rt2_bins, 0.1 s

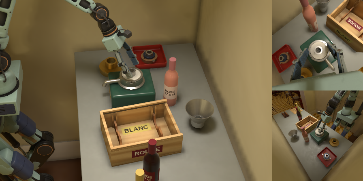R 575 7 161, 43 -19 -88, -39 -92 0, 80. Base. Camera 407 -1457 1373, 9 73 -67, 99 -12 1

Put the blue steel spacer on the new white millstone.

0 130 134 134 128 127 132 108 128 128 128
